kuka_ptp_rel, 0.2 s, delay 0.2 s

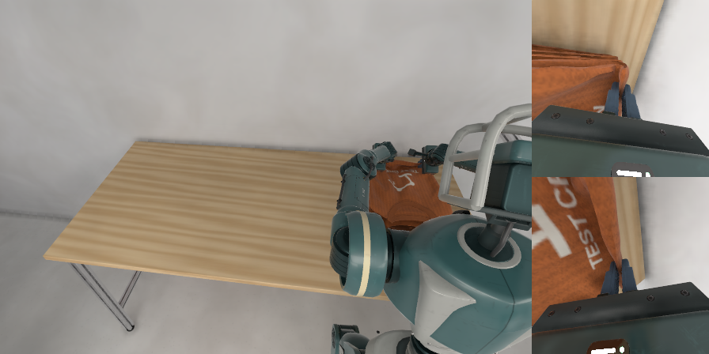R joints 85 14 -108 47 -112 42 -41, 739 -148 895, 64 0 -77, 77 2 64, 7. L joints 88 -4 -128 34 -93 38 144, 738 52 893, 64 1 -77, 77 -1 64, 7. Torso joints 401. Base. Camera -356 341 1751, 73 13 -67, 15 -99 -4

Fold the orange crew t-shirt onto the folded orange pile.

R: PTP_REL {A1 0.00, A2 -0.06, A3 0.05, A4 -0.11, A5 -0.05, A6 -0.01, A7 0.30}
R: GRIP(4.4)
L: PTP_REL {A1 -0.09, A2 -0.09, A3 0.21, A4 -0.39, A5 0.26, A6 0.14, A7 -0.53}
L: GRIP(4.8)
